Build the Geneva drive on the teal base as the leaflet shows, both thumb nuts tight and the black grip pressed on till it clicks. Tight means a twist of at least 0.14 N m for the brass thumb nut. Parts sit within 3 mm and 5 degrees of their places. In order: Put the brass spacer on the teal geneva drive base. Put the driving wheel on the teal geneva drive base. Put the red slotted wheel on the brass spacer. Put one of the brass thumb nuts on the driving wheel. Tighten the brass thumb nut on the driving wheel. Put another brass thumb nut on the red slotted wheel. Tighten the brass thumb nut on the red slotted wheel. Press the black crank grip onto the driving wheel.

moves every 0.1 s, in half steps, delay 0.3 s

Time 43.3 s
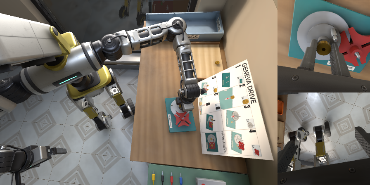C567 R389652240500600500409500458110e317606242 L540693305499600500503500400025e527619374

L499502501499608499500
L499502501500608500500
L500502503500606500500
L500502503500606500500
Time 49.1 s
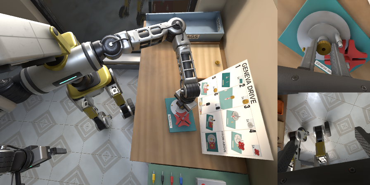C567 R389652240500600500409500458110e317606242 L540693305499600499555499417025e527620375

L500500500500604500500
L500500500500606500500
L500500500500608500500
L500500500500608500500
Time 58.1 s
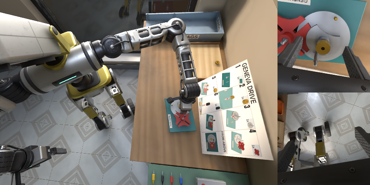C567 R389652240500600500409500458110e317606242 L540693306499600499505501600076e527621375

L501498499500400500500
L500500500500394500500
L500500503501392501500
L500500500501392501500
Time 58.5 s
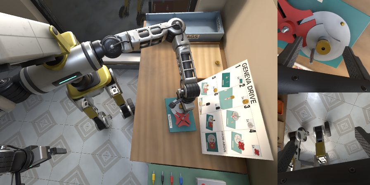C567 R389652240500600500409500458110e317606242 L540693306499600499465501594076e527621375

L500500500500394500500
L500500500500394500500
L500500500500392500500
L500500500501392501500
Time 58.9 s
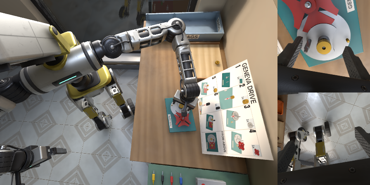C567 R389652240500600500409500458110e317606242 L540693306500600499408500540076e527621375

L500500500501394501500
L500500500500394500500
L500500500500392500500
L500500500499392501500
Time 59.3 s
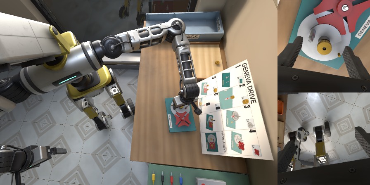C567 R389652240500600500409500458110e317606242 L540693306500600499407500463076e527621375

L500500500499394501500
L500500500501394501500
L500500500501394501500
L499500499501404501500
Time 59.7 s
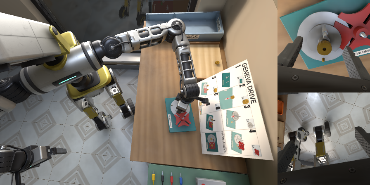C567 R389652240500600500409500458110e317606242 L540693306500600499462499407076e527621375

L500500500500422500500
L500500500500454500500
hold
hold
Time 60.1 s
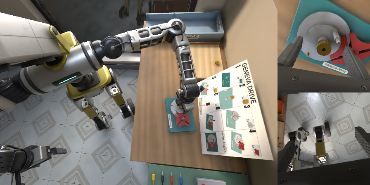C567 R389652240500600500409500458110e317606242 L540693306500600500537500407076e527622375

hold
L499500499500500500460
L499500499500500500460
L499500499500500500460
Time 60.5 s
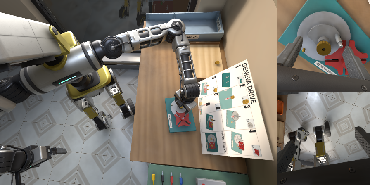C567 R389652240500600500409500458110e317606242 L540693306500600500555500416076e527622375

L500500500500500500461
hold
hold
hold
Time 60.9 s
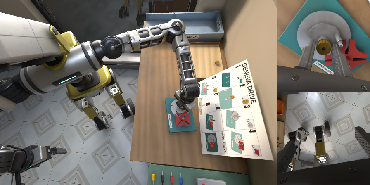C567 R389652240500600500409500458110e317606242 L540693305500600500555500416025e527622375

hold
L500500500500518500500
L500500500500548500500
L500500500500576500500
L500500500500594500500
L500500500497604500500
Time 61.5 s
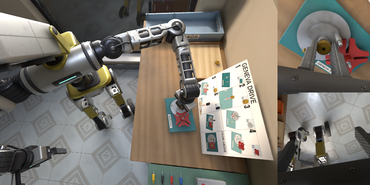C567 R389652240500600500409500458110e317606242 L540693305500600500546500411025e527622375

L500500500497608500500
L500500500499608499500
L500500500499606499500
L500500500500606500500
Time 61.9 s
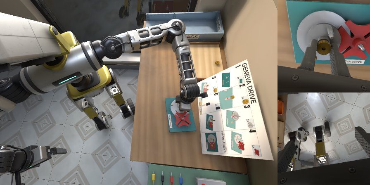C567 R389652240500600500409500458110e317606242 L540693305499600499477499403025e527622375

L500500500499608501500
L500500500499608501500
L500500500497608500500
L500500500497606500500
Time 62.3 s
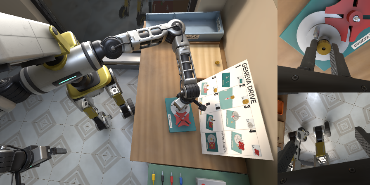C567 R389652240500600500409500458110e317606242 L540693305499600500415499448024e527622375

L500500500500606500500
L500500500500608500500
L500500500500608500500
L500500500499608499500
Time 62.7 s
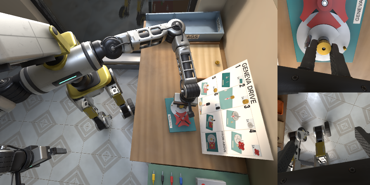C567 R389652240500600500409500458110e317606242 L540693305499600499403499525024e527622375

L500500500499608499500
L500500500500600500500
L500500500500588500500
L500500500499564501500
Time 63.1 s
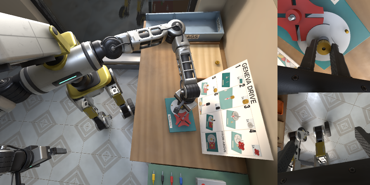C567 R389652240500600500409500458110e317606242 L540693305499600500451500587024e527622375

L500500500500530500500
hold
hold
L500500500500500500540
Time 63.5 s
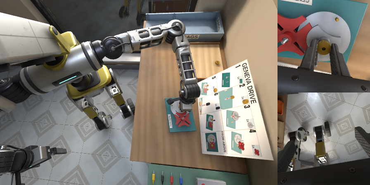C567 R389652240500600500409500458110e317606242 L540693305499600500504500600024e527623375

L500500500500500500540
L500500500500500500540
L500500500500500500515
hold
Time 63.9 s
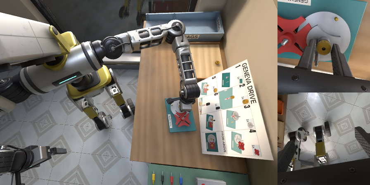C567 R389652240500600500409500458110e317606242 L540693305499600500505500600045e527623375

hold
L500500500500494500500
L500500500500468500500
L500500500500438500500
L500500500500412500500
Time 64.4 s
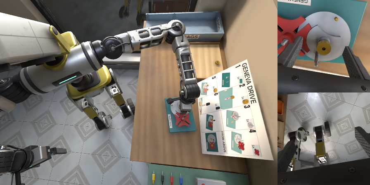C567 R389652240500600500409500458110e317606242 L540693305499600500505500600075e527623374

L499500501500398500500
L499500501501394501500
L500500500501394501500
L500500500500394500500
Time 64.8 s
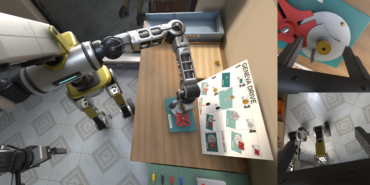C567 R389652240500600500409500458110e317606242 L540693305499600500464500593075e527623375

L500500500500394500500
L500500500500392500500
L500500500501392501500
L500500500501394501500
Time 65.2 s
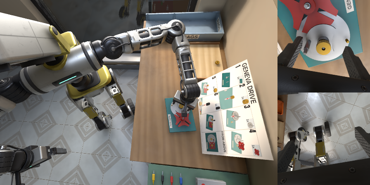C567 R389652240500600500409500458110e317606242 L540693306499600500409499540075e527623375

L500500500501394501500
L500500500501394499500
L500500500501392499500
L500500500501392501500
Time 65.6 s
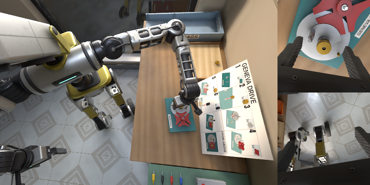C567 R389652240500600500409500458110e317606242 L540693306498600499407498463075e527623375

L500500500501392501500
L500500500501394501500e503494497
L499500499500396500500
L501498499501404499500
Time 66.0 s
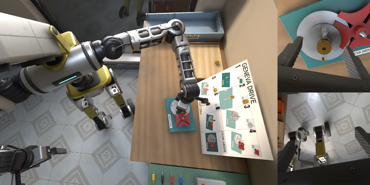C567 R389652240500600500409500458110e317606242 L540693306499600499462499407075e527623375

L499502501503422500500
L500502500501454501500
hold
L500500500500498500500
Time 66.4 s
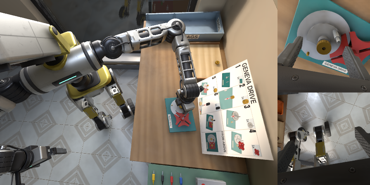C567 R389652240500600500409500458110e317606242 L540693305500600499536500407075e527622375

hold
hold
L500500500500500500460
L500500500500500500460
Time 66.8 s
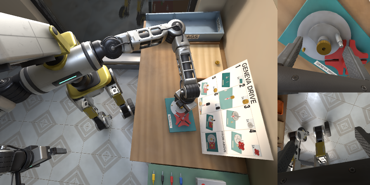C567 R389652240500600500409500458110e317606242 L539693305499600500555500416075e527622375

L500500500500500500460
L500500500500500500465
hold
hold
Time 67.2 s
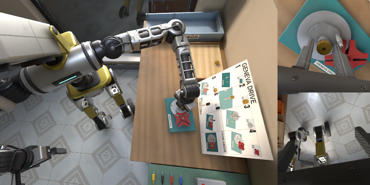C567 R389652240500600500409500458110e317606242 L540693305499600500555500416035e527622375

L500500500500506500500
L500500500500534500500
L500500503500568500500
L500500503500592500500
L500500503500606500500
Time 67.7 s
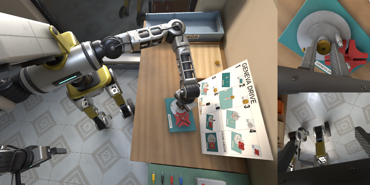C567 R389652240500600500409500458110e317606242 L540693305499600500554500416024e527622375

L500500503499614499500
L501500501499614499500
L501500501500614500500
L501500501500614500500
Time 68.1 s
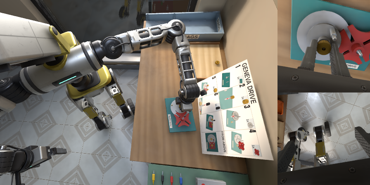C567 R389652240500600500409500458110e317606242 L540693305499600500494500400024e527622375

L501500501499614499500
L501500501499614499500
L501500501500614500500
L501500501500614500500
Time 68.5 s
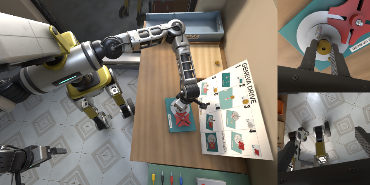C567 R389652240500600500409500458110e317606242 L540693305499600500421500439024e527622375

L501500501500614500500
L501500501499614499500
L500500500499614499500
L500500500500614500500
